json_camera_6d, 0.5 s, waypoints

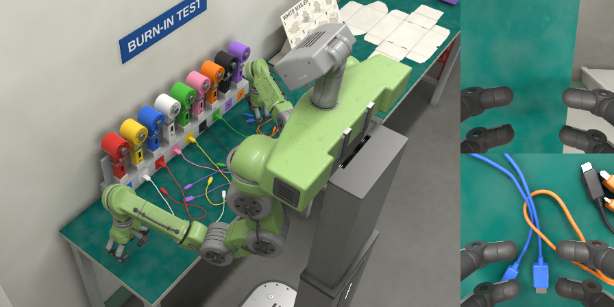R 116 -161 2211, 6 60 79, 28 75 -59, 30, tips 19 -23 131, 18 23 130, -18 23 131, -18 -23 130. L -315 297 1657, -3 68 73, -61 57 -55, 38, tips 18 27 131, 18 -27 131, -18 -27 130, -18 27 130. Base. Camera 1531, 3 -68 -73
{"right": {"position": [0.116, -0.161, 2.211], "rotation": [0.957, -0.259, 0.130, 0.284, 0.754, -0.593], "gripper": 0.030, "thumb": [0.019, -0.023, 0.131], "index": [0.018, 0.023, 0.130], "middle": [-0.018, 0.023, 0.131], "ring": [-0.018, -0.023, 0.130]}, "left": {"position": [-0.315, 0.297, 1.657], "rotation": [0.792, 0.463, -0.398, -0.610, 0.567, -0.554], "gripper": 0.038, "thumb": [0.018, 0.027, 0.131], "index": [0.018, -0.027, 0.131], "middle": [-0.018, -0.027, 0.130], "ring": [-0.018, 0.027, 0.130]}, "base": [0.000, 0.000, 0.000]}

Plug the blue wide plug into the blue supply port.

{"right": {"position": [0.115, -0.141, 2.233], "rotation": [0.954, -0.280, 0.105, 0.288, 0.769, -0.571], "gripper": 0.018, "thumb": [0.019, -0.017, 0.131], "index": [0.018, 0.015, 0.130], "middle": [-0.018, 0.014, 0.131], "ring": [-0.018, -0.015, 0.130]}, "left": {"position": [-0.315, 0.298, 1.657], "rotation": [0.792, 0.463, -0.398, -0.610, 0.568, -0.553], "gripper": 0.038, "thumb": [0.019, 0.028, 0.131], "index": [0.018, -0.027, 0.131], "middle": [-0.018, -0.028, 0.130], "ring": [-0.018, 0.028, 0.130]}, "base": [0.000, 0.000, 0.000]}
